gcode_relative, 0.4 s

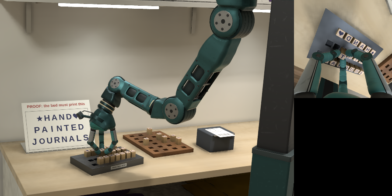R 547 16 61, 9 -13 -99, -27 -96 10, 17, tips 0 -17 152, 14 8 152, -15 9 152. Base. Camera -545 1348 649, 55 -81 -22, -82 -57 5

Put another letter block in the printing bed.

G91 G1 X1.0 Y-1.3 Z-2.7 A1.6 B0.7 C-0.3 S2.6
